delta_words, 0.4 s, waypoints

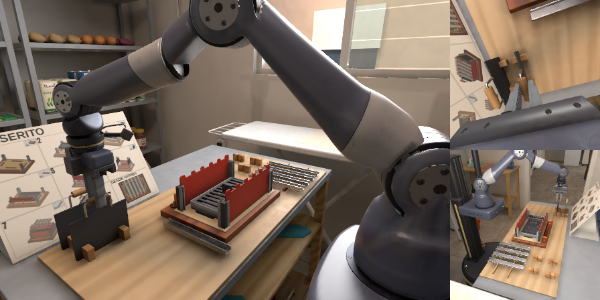R -287 293 542, 0 100 0, 81 0 -58, 16. Base. Camera 427, 0 31 95, 100 1 0

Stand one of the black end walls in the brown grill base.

R up 16 away 1 cw 1 close 14 B500501500
